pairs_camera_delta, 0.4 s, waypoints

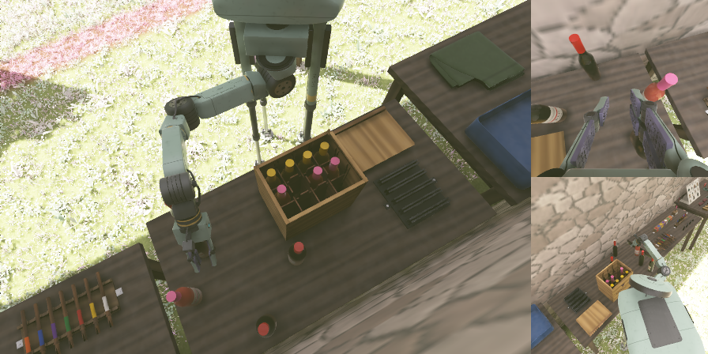R -169 234 812, 15 84 52, -98 18 0, 34. Base. Camera 1860, -6 -39 -92

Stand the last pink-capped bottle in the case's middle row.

position x=-103 y=+89 z=-10 rotation rx=-0.3 ry=+4.5 rz=+11.9 | base forward=+0 left=+0 turn_left=+0.0
